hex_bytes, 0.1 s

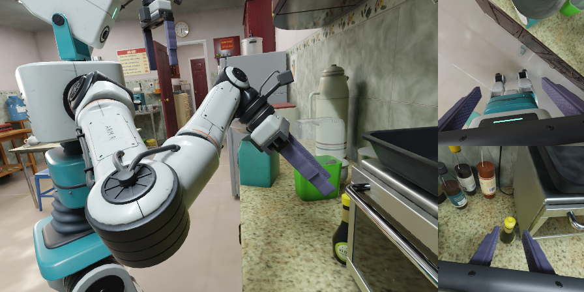R 185 202 420, 64 74 -20, -30 0 -95, 48. L -175 -76 792, 0 100 0, 65 0 -76, 128. Camera 377, -2 26 97, 100 9 0

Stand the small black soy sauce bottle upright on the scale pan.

8007F8855800800800A82800800800800800800000
